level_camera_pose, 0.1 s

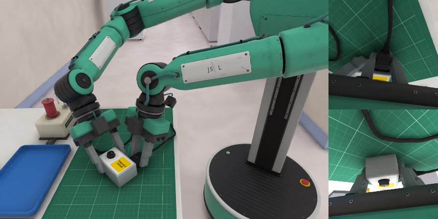R -144 396 395, 40 82 -40, 69 1 72, 56. L -76 392 400, -25 94 -24, 68 0 -73, 30. Camera 418, -2 53 85, 100 3 0
R464599349540582460569501572056 L481598350475594476568500427030

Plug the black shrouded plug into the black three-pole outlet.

R467599350546582465563498578046 L479598347473593474568500427020
